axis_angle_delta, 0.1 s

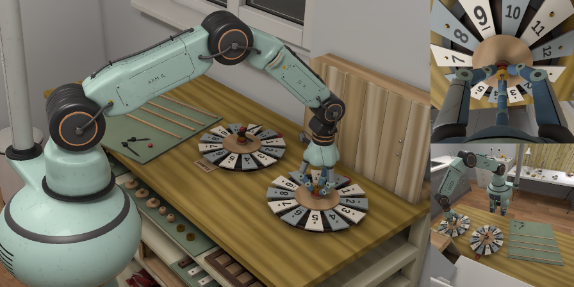R 581 -202 59, 0 0 -100, 78 -63 0, 22, tips 0 -19 146, 16 9 146, -16 10 146. Base. Camera -432 -1060 974, 52 68 -51, 79 -61 0

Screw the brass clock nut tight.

position: 0.0 0.0 -0.1; rotation: 0.00 0.00 -1.00 28.2; gripper: 0.7; thumb: 0.0 0.5 -0.2; index: -0.7 -0.4 -0.4; middle: 0.8 -0.5 -0.4
base: 0.0 0.0 0.0
